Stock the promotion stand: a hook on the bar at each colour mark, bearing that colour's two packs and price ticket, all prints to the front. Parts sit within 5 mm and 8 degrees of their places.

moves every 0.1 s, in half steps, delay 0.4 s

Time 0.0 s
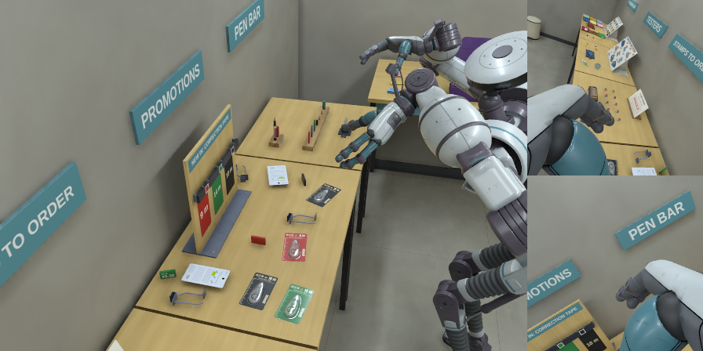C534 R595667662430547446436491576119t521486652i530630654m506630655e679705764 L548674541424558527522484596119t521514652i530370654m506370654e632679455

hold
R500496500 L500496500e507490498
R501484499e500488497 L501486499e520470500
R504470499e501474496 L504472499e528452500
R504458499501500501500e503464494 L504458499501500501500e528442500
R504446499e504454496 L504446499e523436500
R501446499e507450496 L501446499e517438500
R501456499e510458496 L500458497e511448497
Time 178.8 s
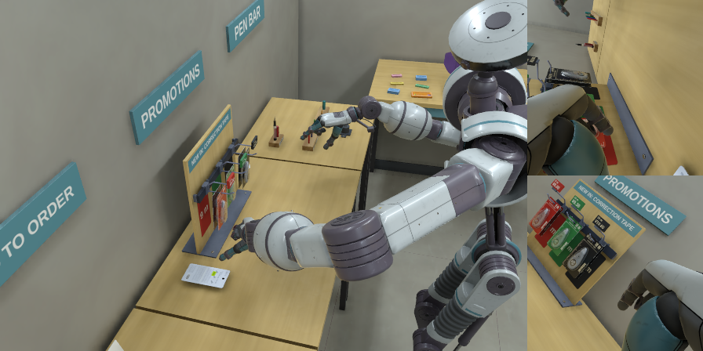C534 R540753681444583505419446478066t522499653i521616655m508555593e699757677 L457767545433571522470501404066t521500654i522382656m509446591e537666428

L472548492497500494500
L490526496
L499508499499498501500
L501500499
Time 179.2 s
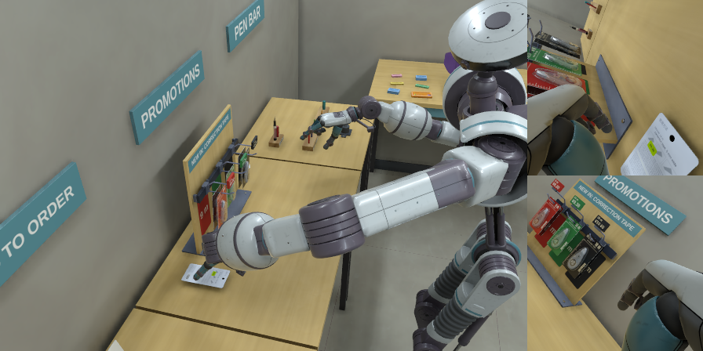C534 R540753681444583505419446478066t522499653i521616655m508555593e699757677 L437779538447583518471502404071t521504653i522380654m509446593e526667444

hold
hold
hold
L499512499t500497500i500504500
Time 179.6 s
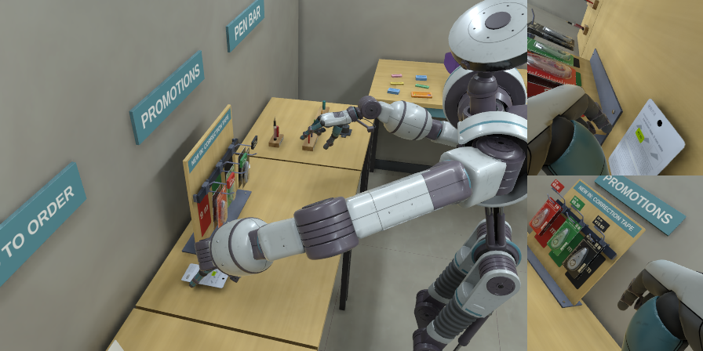C534 R540753680444583505419446478066t522499653i521616655m508555593e699757677 L435784538448584517471501404071t521504653i522380654m509446593e524672448

L500524500t500495500i500506500
L500528500
L499524501500502500500t500499500
L499514501t500495501i500505501m500500499
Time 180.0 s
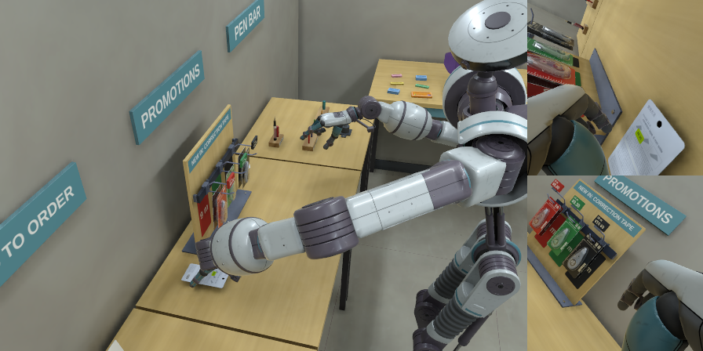C534 R540753681444583505419446478066t522499653i521616655m508555593e699757677 L435784538448584517472501404071t521504653i522380654m509446593e524671448

L500510500t500498500i499500500m500500501
Lm500500501
hold
Li500499500
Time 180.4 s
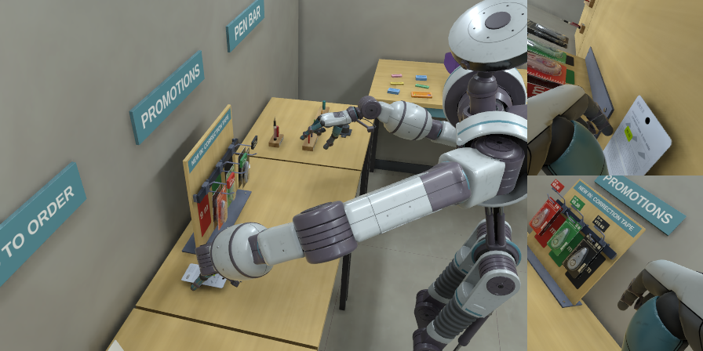C534 R540753681444583505419446478066t522499653i521616655m508555593e699757677 L435789538448584517471501404063t522500653i522386654m509446593e524675449

hold
Lt500499500i501502500
Lt500496500i501505500
Li500505500
Lt500496500i500506500
Lt500496500i500505500
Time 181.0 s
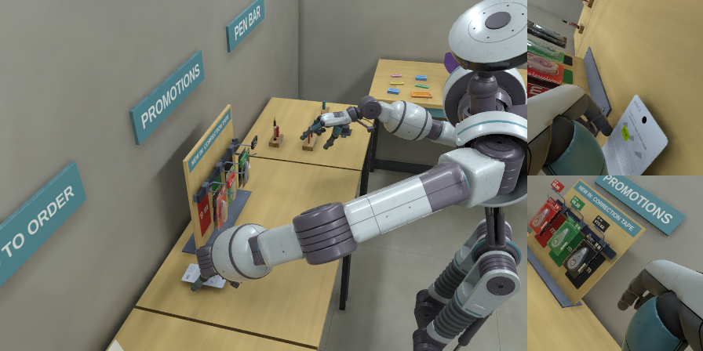C534 R540753681444583505419446478066t522499653i521616655m508555593e699757677 L435790538448584517471501404061t522498653i521386655m509446593e523677449

Lt500496500i500505500
Lt500496500i500505500
Lt500499500i500502500m500500499
Lt500495500i500505500m500500497
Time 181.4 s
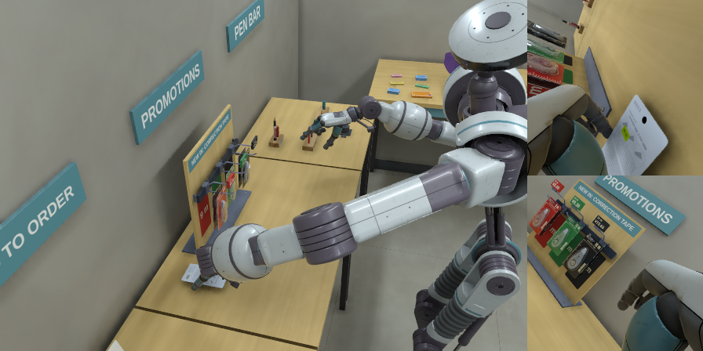C534 R540753681444583505419446478066t522499653i521616655m508555593e699757677 L435790538448584517471501404054t521494653i522393655m509446593e523676449

Lt501494500i501506500m500501496
Lt501492500i501507500m500500496
Li501507500m500500496
Li500507500m500500496
Li500507500m500500496
Lm500500496
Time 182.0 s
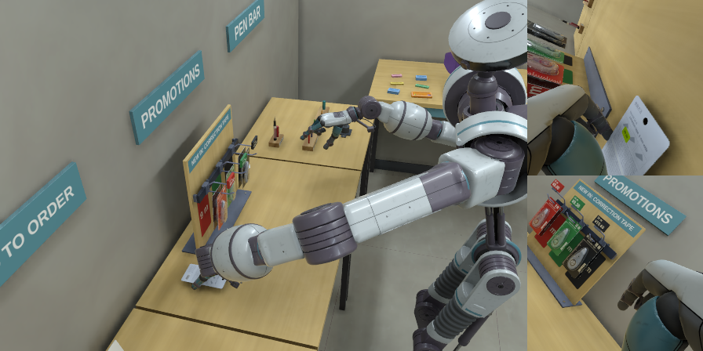C534 R540753681444583505419446478066t522499653i521616655m508555593e699757677 L435790538448584517471501404050t521492653i522396655m509446591e523677449

hold
Rt500499500i502502500m500500505 Lt500492500i500506500m500500496
Rt500495500i505507500m499503525 Lm500499497
Rt500491500i508509500m498528550 Lt501491500
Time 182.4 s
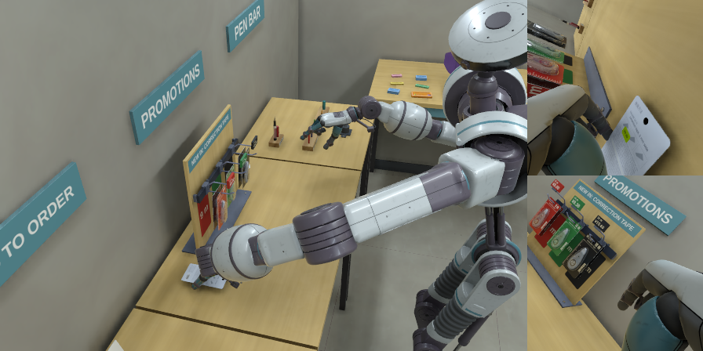C534 R540753681444583505419446478066t522499653i521616655m508555593e699757677 L435790538448584517471501404049t521491653i522397655m509446585e523676449

Rt500490499i508508500m500566553 Lt501492500m500499499
Rt500493499i507506499m502563532
Rm503541509
Rm501519499
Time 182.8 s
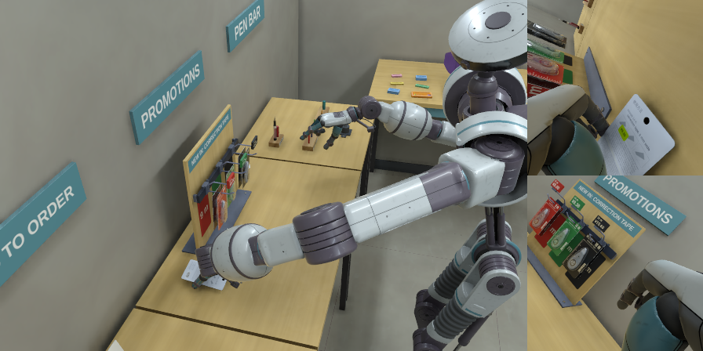C534 R540753681444583505419446478069t521497653i524620655m508554602e699757677 L435790538448584517471501404045t521489653i521401655m509445581e523676449

Rm500510500
Rm500505500
R500498500500502503500t500505501i500499500m500498500
R500482489502508518500t500509501i500496501m500495500 L503480500503498500500
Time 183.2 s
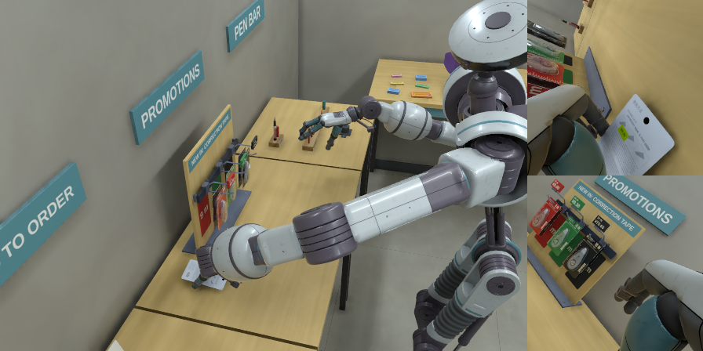C534 R540753681444583505419446478118t521487652i533629654m509621655e699757677 L435790538448584517471501404045t521488653i521401655m509444580e523676449

R502460474502518538500i500495501m500495500 L506452500506498500500
R505442460504524554500i500494500m500495500 L514424500513494498500
R506432450508524561500i500495500m500495500e510582346 L530414498518488495500
R503430445518512559500t500502501i501501500m500499500e520540408 L548410499524482490500
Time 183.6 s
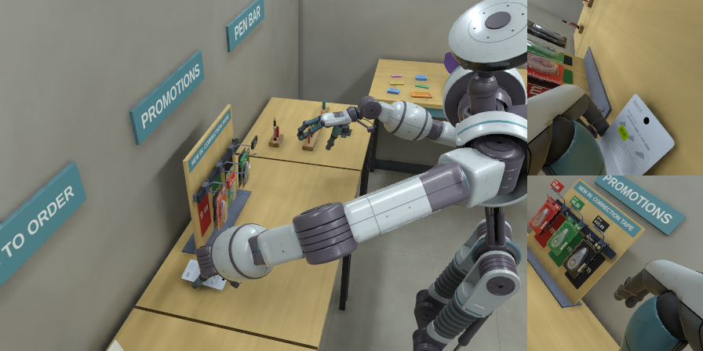C534 R540753681443582505419445479119t521488652i533629654m509629655e699758676 L435790538448584517471501404045t521488653i521401655m509444580e523676449

R499432443526500553500t500500501i501499500m500498500e531486502 L562410502528476483500
R496446458530492538500t499500500i500498500e537440586 L565430507527478481500
R497466475529486519500t500499500 L558448509522482483500
R495478482527482509500 L554462508518486484500
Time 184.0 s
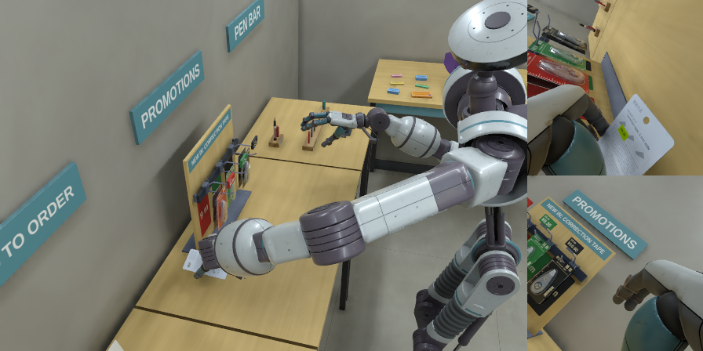C534 R540741674420558517440421487106t521496653i533621655m509622655e702773651 L438777538448583521476509403044t521488653i521401655m509444580e528670441

R497482480526480508500 L552466506518486484500
R495482479527478507500e500372636 L557468505520486483500
R497484480528476505500e488374622 L561468503519484480500
R497484483530474504500e479378605 L564468506519484480500
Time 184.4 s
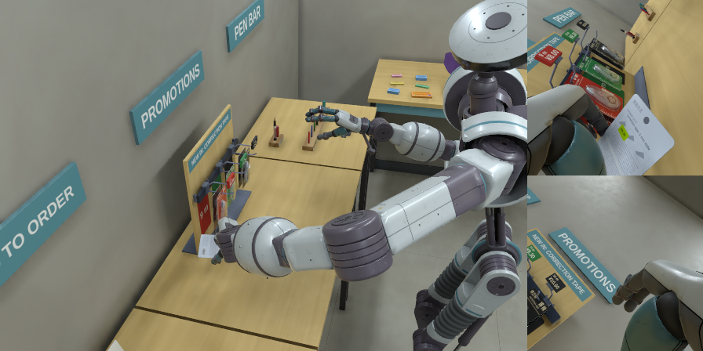C534 R539728665407530522464412469104t521496654i534620655m509621655e708764661 L452761539455584528493528404044t521488653i521401655m509444580e537665427

R497486480531470505500e468376597 L574470510524482476500
R494480477534466508500e456376588 L582462516528478471500
R494486477531466508500e450392572 L577474513525480471500
R495486479524470509500 L558480512521484478500
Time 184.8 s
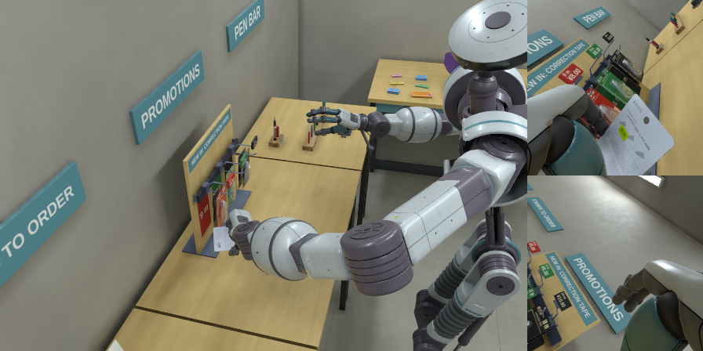C534 R538724660403522513474419447105t521495654i533620655m509621655e709739689 L464754540462586535508541409044t521488653i521401655m509444580e545666418

R494490480520474508500e458440538 L544486509517486483500
R493492482519474507500e461468523 L543488511517486483500
R494492475520472511500e459494513 L545486513518488478500
R492494468520472514500e458516506 L550486515519488477500
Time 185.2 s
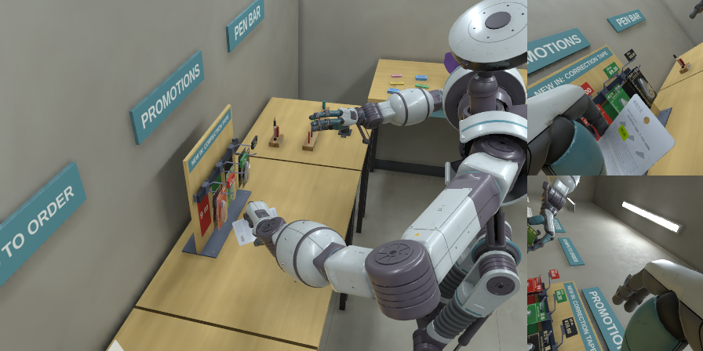C534 R538721655401516495493433426105t521495654i533620655m509621655e701715707 L481747543473585545530552420044t521488653i521401655m509444580e556671408

R491496461517470517500e452538498 L553486520519486474500
R488500449510464527500e437574484 L561482531521482464500e524536490
R485508438503460537500e417604470 L569480541523480456500e511528497
R479520430499454541500e395620457 L569486555522480449500e494532509
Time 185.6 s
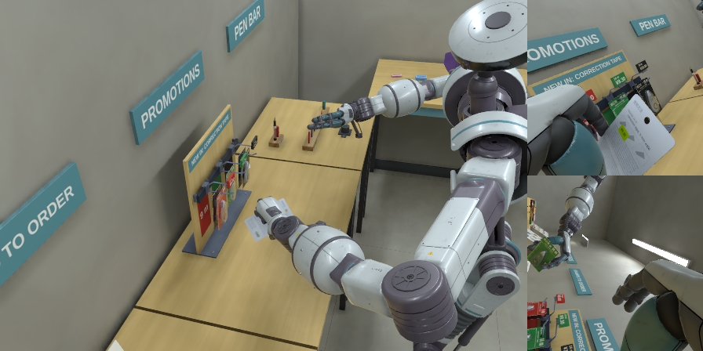C534 R537719649403511477513445417105t521495654i533620655m509621655e693708712 L491744546480583553545555430044t521488653i521401655m509444580e563680403

R475524425498450542500 L563488567520478444500e479536519
R472522423505448538500 L551490577520480442500
R472526420518446531500 L541500581520480442500
R470520418530446524500 L530498587519482446500
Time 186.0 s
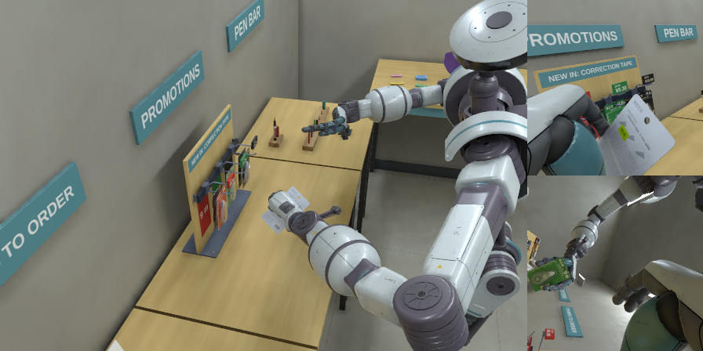C534 R536718638411496455543459420105t521495654i533620655m509621655e680722709 L504741552494577563567550445044t521488653i521401655m509444580e568687401

R470518413537448516500 L527504587513484452500
R470516407538454509500 L520504572509488467500e457548556
R469512406535464504500 L514502549504492484500e471532542
R476506421524478501500 L507500524503498494500
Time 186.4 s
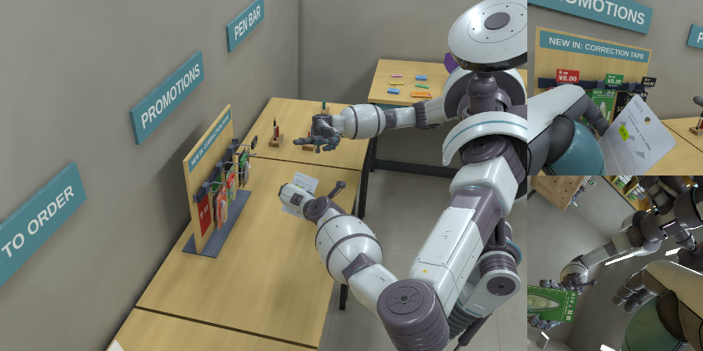C534 R532723621438477425579479442105t521495654i533620655m509621655e653740700 L516738568514565574590523463044t521488653i521401655m509444580e561696407

R488502444511490500500
R497502472
R500498492
hold
